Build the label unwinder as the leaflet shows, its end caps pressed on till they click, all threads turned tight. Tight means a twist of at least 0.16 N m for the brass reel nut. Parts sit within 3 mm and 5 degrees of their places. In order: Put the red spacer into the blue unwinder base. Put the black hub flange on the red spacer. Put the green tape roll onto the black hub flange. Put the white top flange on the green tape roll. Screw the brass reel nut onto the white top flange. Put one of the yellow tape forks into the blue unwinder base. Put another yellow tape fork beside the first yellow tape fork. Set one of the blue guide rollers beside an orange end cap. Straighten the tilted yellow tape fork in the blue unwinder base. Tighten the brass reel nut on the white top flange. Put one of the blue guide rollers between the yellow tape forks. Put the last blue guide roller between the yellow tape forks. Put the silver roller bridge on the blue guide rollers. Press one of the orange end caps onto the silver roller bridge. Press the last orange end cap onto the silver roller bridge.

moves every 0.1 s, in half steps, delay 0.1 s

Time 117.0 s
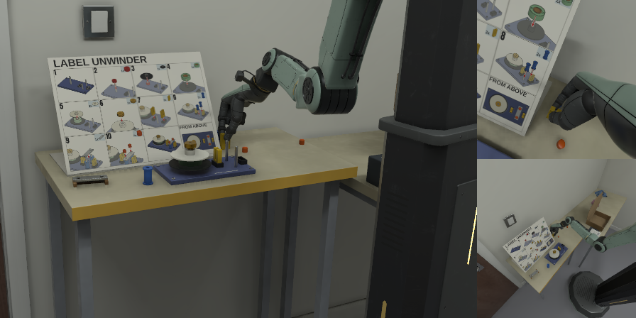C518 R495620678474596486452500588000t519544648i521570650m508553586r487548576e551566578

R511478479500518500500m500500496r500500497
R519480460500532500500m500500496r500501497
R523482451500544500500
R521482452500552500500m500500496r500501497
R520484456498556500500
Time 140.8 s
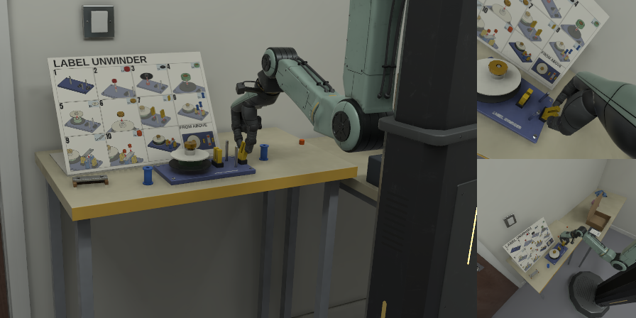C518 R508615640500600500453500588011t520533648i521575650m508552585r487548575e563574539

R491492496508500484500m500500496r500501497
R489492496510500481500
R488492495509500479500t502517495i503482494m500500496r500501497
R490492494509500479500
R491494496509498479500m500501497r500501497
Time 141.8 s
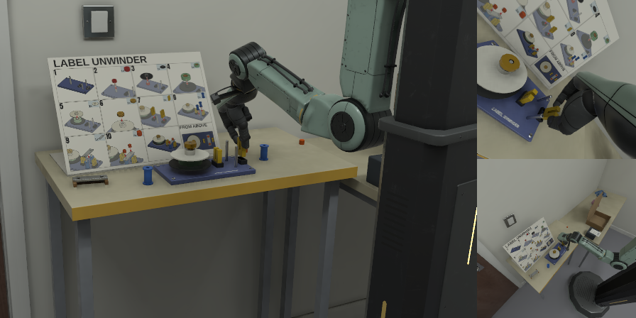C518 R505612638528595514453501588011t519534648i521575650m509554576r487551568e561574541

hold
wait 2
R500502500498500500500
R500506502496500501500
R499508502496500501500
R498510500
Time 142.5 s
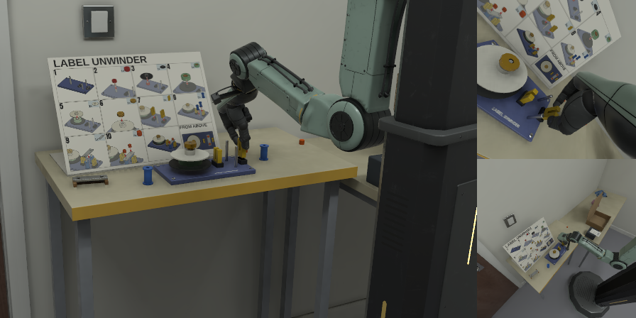C518 R505613639527595512453502588011t519534648i521575650m509554576r487551567e561574542

R500510500
R500508500
R500508500
R500508500
R500510500
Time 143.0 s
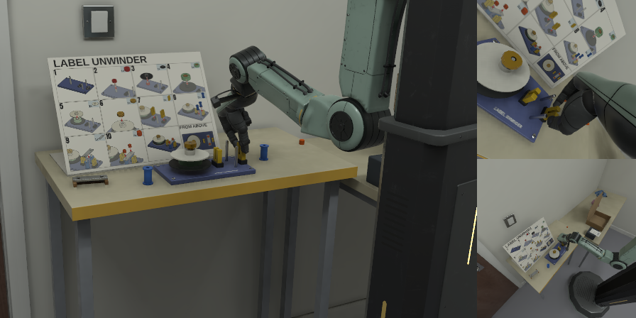C518 R505616639527595512453502588011t519534648i521575650m509554576r487551567e561574542

R500510500
R500506500
R500502500
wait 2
Rt501509498i501491498
Rt501500500i500499500
Rt500499500i500501500
hold
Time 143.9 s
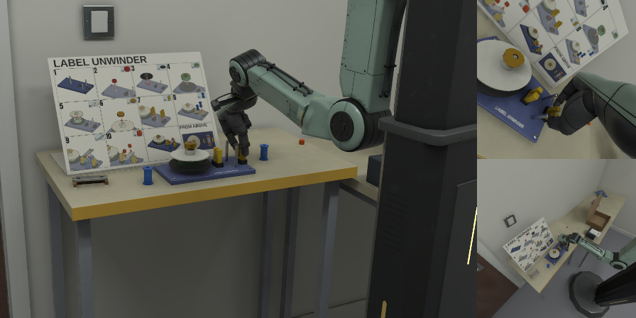C518 R505617639527595512453502588012t519533649i521576650m509554576r487551567e561574541

Rt500499500i500501500
hold
Rt500496500i499505500m500500501r500500501
Rt500492500i499509500m500500502r500498506
Rt500494500m500499508
Rt500498500r500499507
Rm499500507r500499506
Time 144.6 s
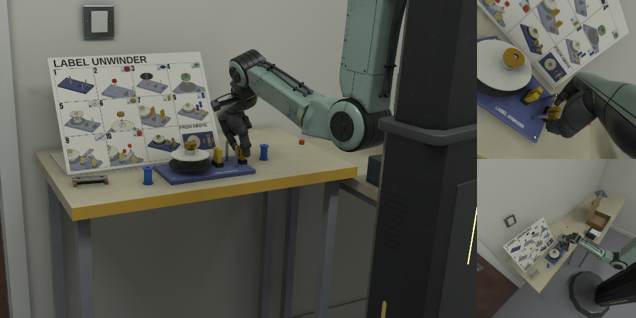C518 R505618639527595512453502588025t519525649i520585650m509553579r487550572e561574541

Rm499500503r500499505
R500494500m500500503r500499503
R500480500m500500503
R500468500r500500501
R500462500m500500502
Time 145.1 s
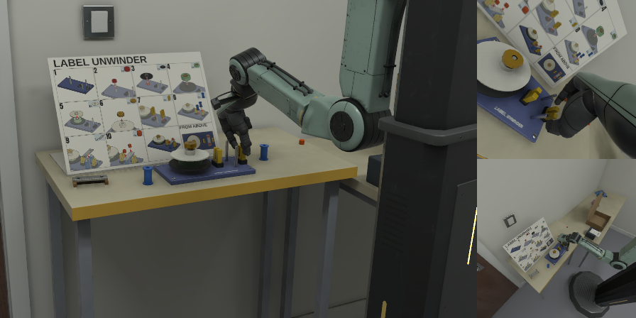C518 R505616639527595512453502588025t519525649i520587650m508552587r487548579e561574541

R500468500
Rm500500501
R500498500
hold
hold
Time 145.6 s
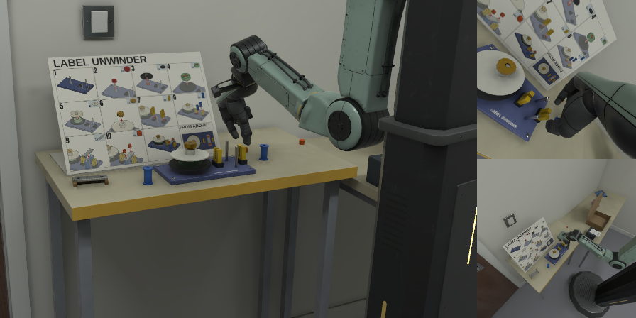C518 R505610639527595512453502588025t519525649i520587650m508552589r487548580e560574542

Rt500499500i500502500m500500501
Rt500491501i501512501m499501511
Rt500478502i503524502m498516540
Rt500469500i507530500m498549555
Rt501474498i509523497m500563543
Rt501484497i507513497m502551517
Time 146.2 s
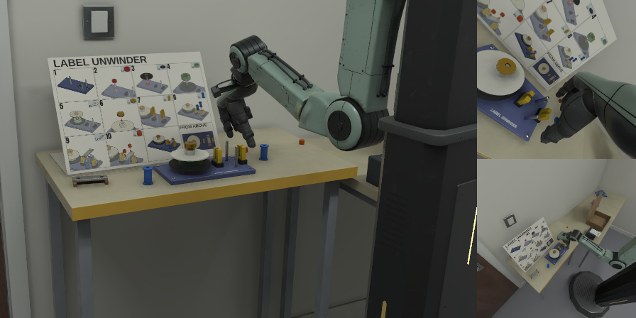C518 R505610639527595512453502588084t519497650i525616651m506584643r487548580e560574543

Rm502528502
hold
hold
R490498494498498500500t499504501i500494501m500495500
R481498490499498502500t499508501i500491501m500491500
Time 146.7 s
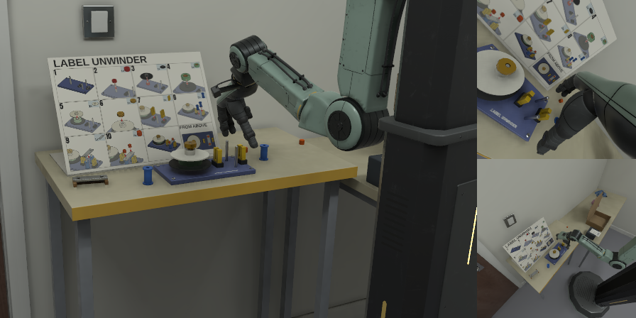C518 R505610638527596512453503588115t520487648i530624649m508625650r487548580e560574543

R476498487499496504500t500511501i501489500m500489500
R474498486497496505500t500511500i501490500m500489500
R474498486496496507500t500510500i500490500m500489500
R476500485496494507500t500510500i500490500m500489500
R476500485496494507500t500510500i500490500m500490500
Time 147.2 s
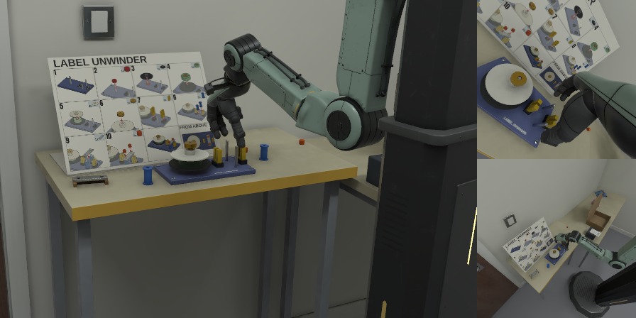C518 R498609635522597510450503586083t519504649i531606650m508607650r487548580e560574543

R474500486496494509500t500511500i500490500m500490500
R476500487496494509500t500510500i500490500m500490500
R476500487494494508500t500510500i500490500m500489500
R476500487494494510500t500509500i500495500m500495500
R476500487496494509500t500502500i500496500m500496500
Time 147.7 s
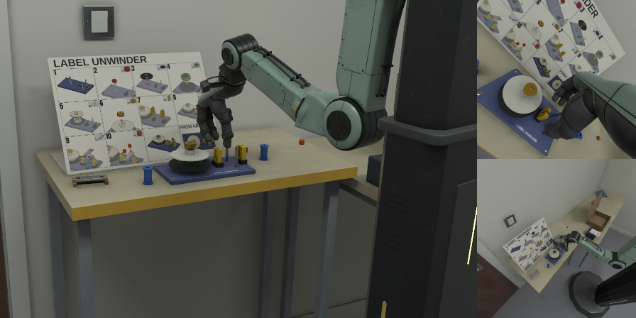C518 R491609631515599507444502583050t519520649i531590650m508590650r487548580e559574543

R476502485496494509500t500503500
R476502485494494510500i500497500m500498500
R476502485494494508500t500508499i500496499m500496499r500500498
R474500488496494507500t500501500i500501500m501500500r500500501
R474500488496494507500i500502500r500500501
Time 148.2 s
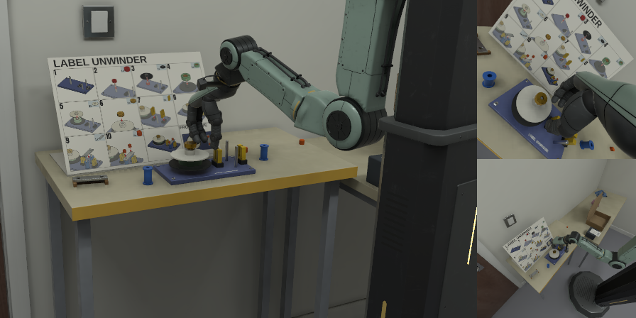C518 R484610627507600503440502580039t520527648i531585650m508586649r487548579e559574543

R476502485496494507500m500502500r500500501
R476502485497496507500
R476502485497496505500
R476502487
R479504489499498504500
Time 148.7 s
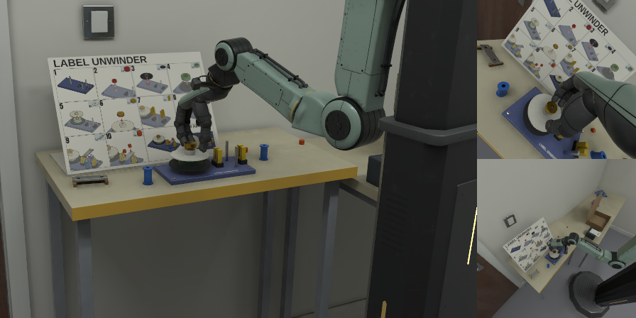C518 R477610623501600500436501577043t519525649i531588650m508587650r487548580e559574544

R488502495
hold
R500500500
hold
Rt500503500i500498500m500499500
Rt500506500i500495500m500496500
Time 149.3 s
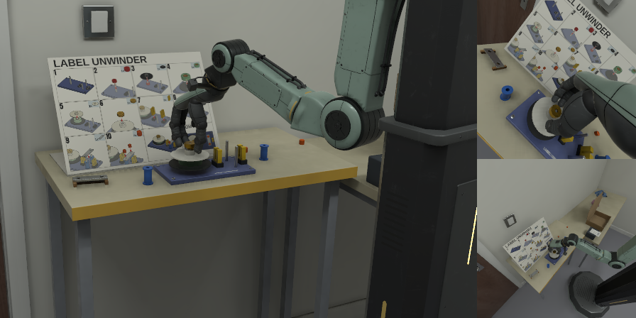C518 R474611622500600500436500576043t519525649i531588650m508587650r487548580e558574544

Ri500495500m500496500
Rt500505500i500495500m500496500
Rt500504500i500495500m500496500
Rt500504500i500495500m500496500
Rt500504500i500495500m500496500
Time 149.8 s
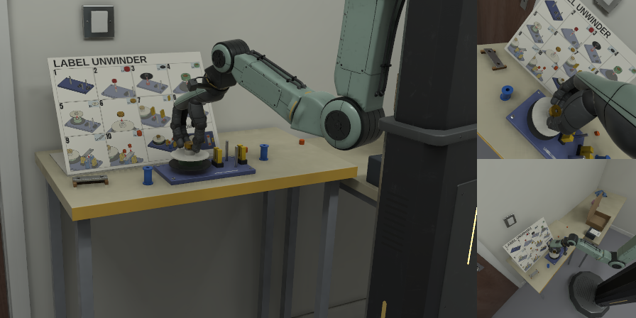C518 R474611622500600500436500576028t520533649i531579650m508581650r487548580e558574544

Rt500500499i500495500m500496500
Rt500499500i500495500m500496500
Rt500501500i500499500m500501500
Rt501515497i499494498m500495498r500500498
Rt503528491i498488495m500489495r500500496
R500500500500502500500t504537485i497483493m499484493
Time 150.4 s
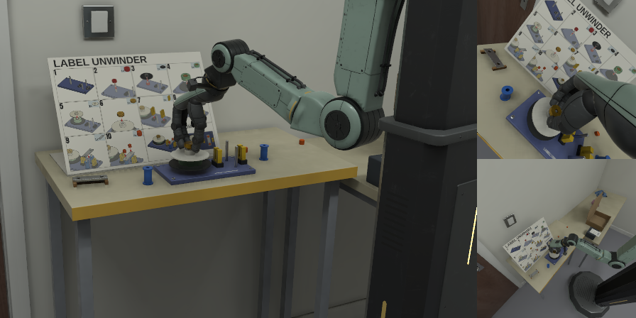C518 R474611622500600500435500576023t520534649i531575650m508577649r487548579e558574544

R498498500500512500500t503534486r500500496
R499498502500524500500t503534486i497483494m499483493r500500497
R499498502500528500500t503533487r500500497
R499498504500528500500i497485495r500501497
R501498504500530500500
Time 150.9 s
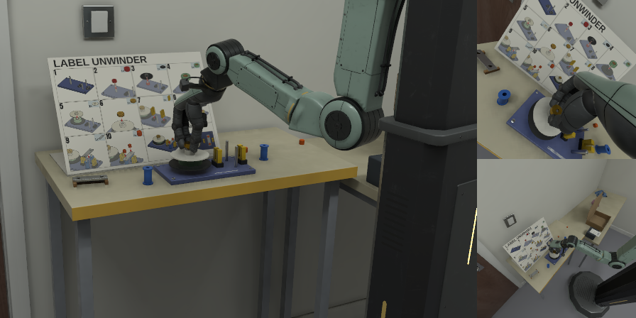C518 R474611621500600500447500585018t518537648i531572649m507577649r487548573e558574544

R501498504500532500500t506534486r500501497
R503498503500532500500
R503498503500532498500t510534487r500501497
R503498503500532498500
R505498503500530500500
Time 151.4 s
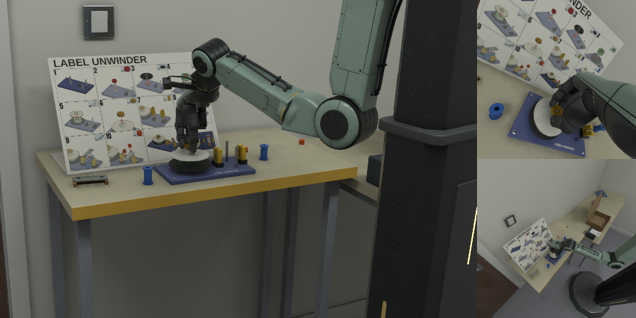C518 R474611621500600499473500596018t513538648i531571649m507578650r487550569e555573545

R503498503500528500500t513534487m500482492r500502499
R503498503500524498500
R502498501500516498500t515534487
Rt516535486
hold
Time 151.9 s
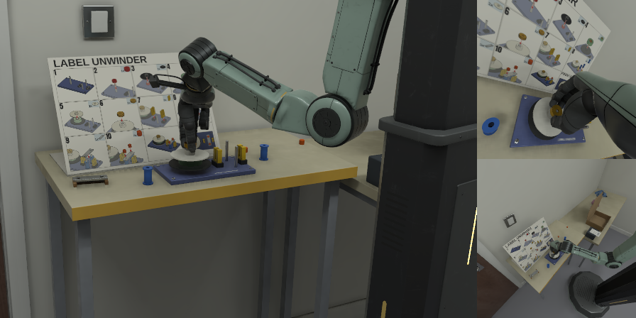C518 R474611621500600500494500600018t512537648i531572649m509578650r487552567e551573547

Rt518535486m498481491
Rt514527491i497489496m498485494
Rt505509498i499496499m500495498
Rt491499499i500501500m501500500
Rm501500500
